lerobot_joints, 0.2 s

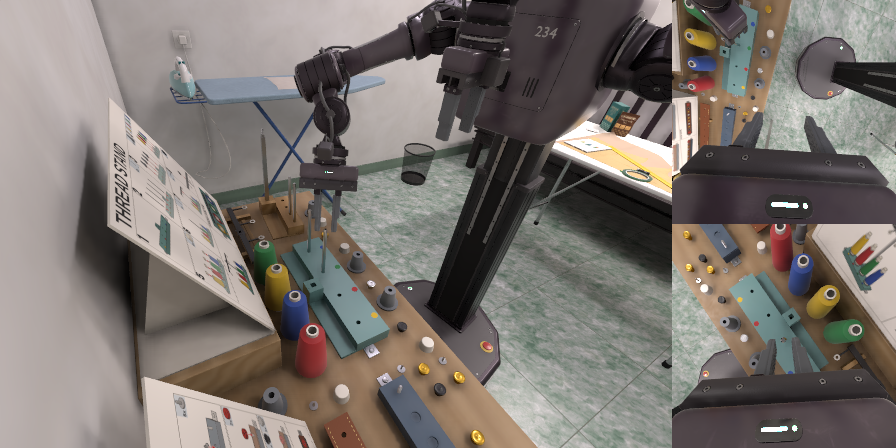R joints 57 41 -59 99 -74 -23 85, 536 -96 148, 29 32 -90, 74 -67 0, 22. L joints 138 20 -107 115 -71 41 95, 373 32 358, 0 0 -100, -100 1 0, 60. Torso joints 774. Base. Camera 882 292 539, -56 -58 -60, -75 66 7
{"right_j1.pos": 57.0, "right_j2.pos": 40.9, "right_j3.pos": -59.3, "right_j4.pos": 99.3, "right_j5.pos": -73.7, "right_j6.pos": -23.1, "right_j7.pos": 85.3, "right_grip.pos": 20, "left_j1.pos": 137.9, "left_j2.pos": 20.5, "left_j3.pos": -107.2, "left_j4.pos": 115.4, "left_j5.pos": -70.5, "left_j6.pos": 40.5, "left_j7.pos": 94.8, "left_grip.pos": 54, "t1.pos": 774.2, "forward.pos": 0.0, "left.pos": 0.0, "turn_left.pos": 0.0}

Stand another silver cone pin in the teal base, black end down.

{"right_j1.pos": 63.6, "right_j2.pos": 46.1, "right_j3.pos": -64.2, "right_j4.pos": 104.6, "right_j5.pos": -73.8, "right_j6.pos": -18.2, "right_j7.pos": 91.2, "right_grip.pos": 20, "left_j1.pos": 138.0, "left_j2.pos": 20.4, "left_j3.pos": -107.1, "left_j4.pos": 115.3, "left_j5.pos": -70.6, "left_j6.pos": 40.6, "left_j7.pos": 94.7, "left_grip.pos": 54, "t1.pos": 773.4, "forward.pos": 0.0, "left.pos": 0.0, "turn_left.pos": 0.0}
